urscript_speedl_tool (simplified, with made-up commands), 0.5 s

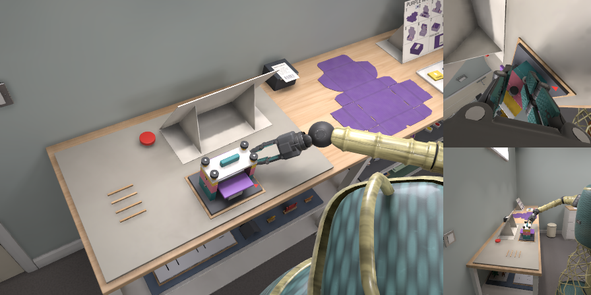R 223 992 769, -82 57 -1, 42 59 -69, 30. Base. Camera 1097, 8 78 62, 100 -10 0

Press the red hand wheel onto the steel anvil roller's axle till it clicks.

speedl(in_tool([-0.049, -0.106, -0.070, -0.07, 0.11, -0.02]), a=5)
rq_move(94)
set_base([0.000, 0.000, 0.000])
